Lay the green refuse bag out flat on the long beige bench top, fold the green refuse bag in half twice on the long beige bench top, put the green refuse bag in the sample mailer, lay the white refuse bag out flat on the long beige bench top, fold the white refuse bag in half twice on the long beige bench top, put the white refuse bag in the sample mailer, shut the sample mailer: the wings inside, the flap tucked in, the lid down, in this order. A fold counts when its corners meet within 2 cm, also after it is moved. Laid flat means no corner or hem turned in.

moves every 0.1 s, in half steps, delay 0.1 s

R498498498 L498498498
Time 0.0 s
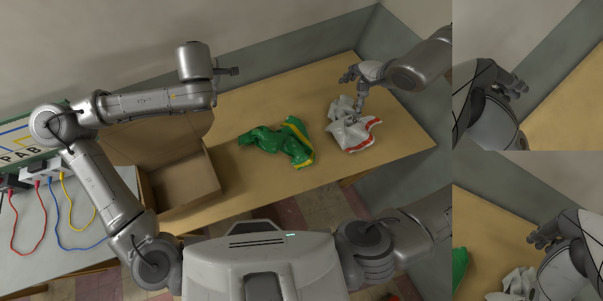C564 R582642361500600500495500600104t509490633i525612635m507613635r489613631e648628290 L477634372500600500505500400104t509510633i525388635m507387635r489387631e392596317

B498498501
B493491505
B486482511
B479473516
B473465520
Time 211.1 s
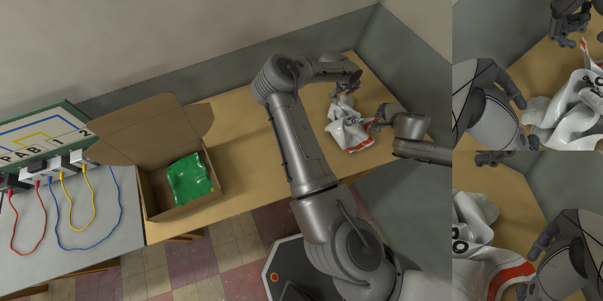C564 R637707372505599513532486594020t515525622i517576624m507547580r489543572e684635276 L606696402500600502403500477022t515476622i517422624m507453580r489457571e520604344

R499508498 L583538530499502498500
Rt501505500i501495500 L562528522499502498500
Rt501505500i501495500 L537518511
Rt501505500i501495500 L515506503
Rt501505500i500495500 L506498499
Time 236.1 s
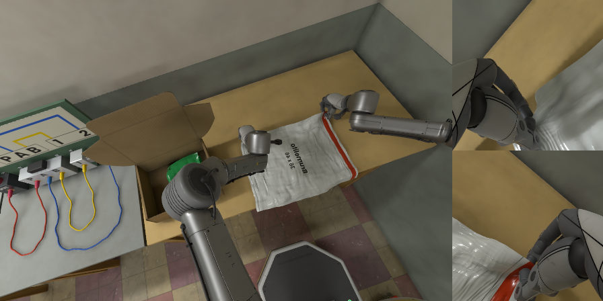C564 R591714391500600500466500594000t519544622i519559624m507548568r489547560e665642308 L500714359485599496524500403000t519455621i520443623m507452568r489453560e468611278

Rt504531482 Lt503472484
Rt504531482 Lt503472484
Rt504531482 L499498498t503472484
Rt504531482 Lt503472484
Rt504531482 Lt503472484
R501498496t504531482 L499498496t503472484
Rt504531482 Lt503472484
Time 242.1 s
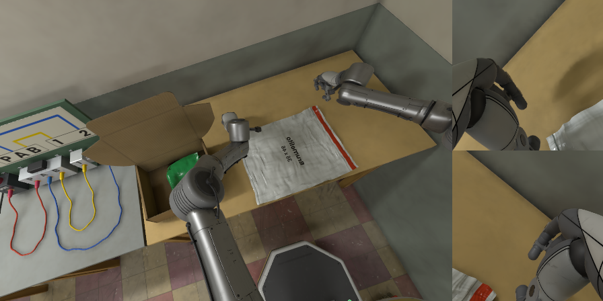C564 R587704413500600501466499594023t515523622i517578623m507547580r489543571e647636316 L482712379483598504524508403024t515478622i517422623m506453580r489457572e470617279

L512474489
hold
hold
hold
R493508481 L507506490
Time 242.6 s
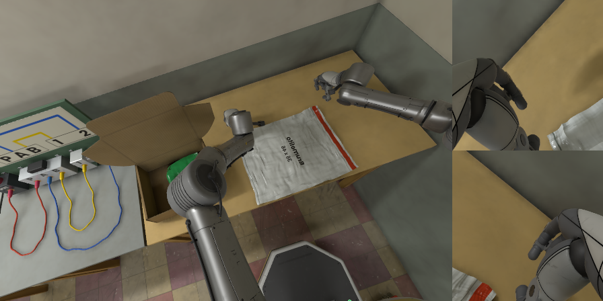C564 R587704413500600501466499594023t515523622i517578623m507547580r489543571e647636316 L485706377485599497524501403023t515477622i517422623m506453580r489457572e472610280

R485520464 L515516484
R479534452500498500500 L520526481500498500500
R477540452 L520532481
R482542463 L515536486
R488540478e488522497 L509536490
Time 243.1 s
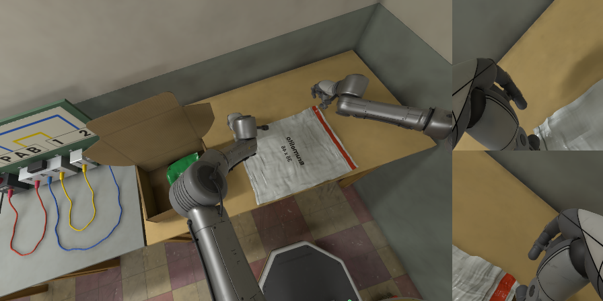C564 R584711405500600501465499594023t515523622i517578623m507547580r489543571e650640314 L489711374485599497525501403023t515477622i517422623m506453580r489457572e472613280

R493538488 L504536493
R497530495 L499534496e517532507
R501524496 L499526498
R501518496 L501518496500500500500
R499510496 L499508496
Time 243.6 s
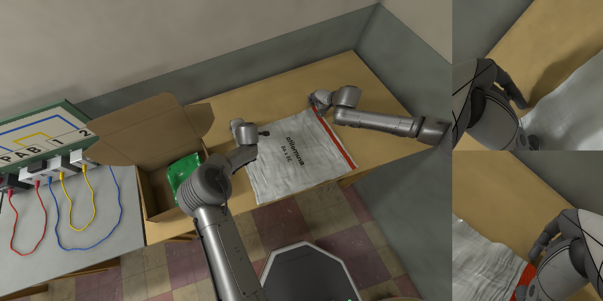C564 R582720402500600501465499594023t515523622i517578623m507547580r489543571e649645313 L490721373485599497525501403023t515477622i517422623m506453580r489457572e474620281

Rt500501500i500499500 L499508496t500499500i500501500
R499506496t501504501i501496501 L500508494t501496500i501504500
R500504492 L500508492
R503504490t501504501i501496501 L501508490t501496501
R503506488t501505500i500495500 L501508488t500496501i500504501
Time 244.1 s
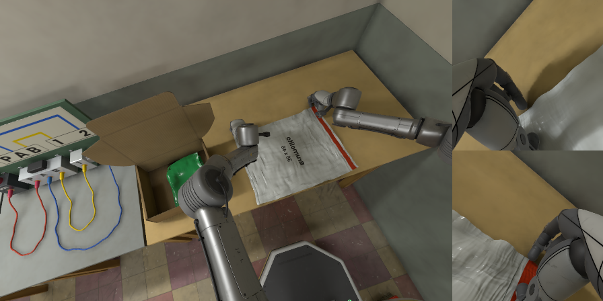C564 R582721402500600501465499594021t516526622i517577623m507547580r489543571e649646313 L490721372485599497525501403021t516475622i517423623m506453580r489457572e474620281

R501506488t501505500i500495500 L503508488t500496501
R501506488t501504500i500495500 L503508488t500496501i500504501
R503506490t501504500i501495500 L503508488t501496500i501505500
R503504490t501504500 L503508488t501496500
R503504488t500504501i500496501 L503508488t501496500i501505500
